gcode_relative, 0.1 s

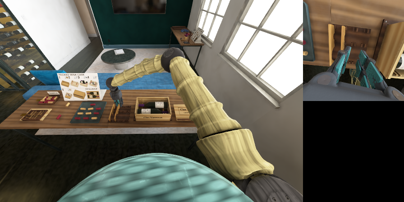R 784 167 149, 0 -1 -100, -33 -94 1, 27. Base. Head -10 47. Camera 129 -14 843, 67 -12 -73, -18 -98 0

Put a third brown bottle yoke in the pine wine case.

G91 G1 X4.6 Y15.8 Z-7.4 A-0.1 B0.2 C2.7 S26.8
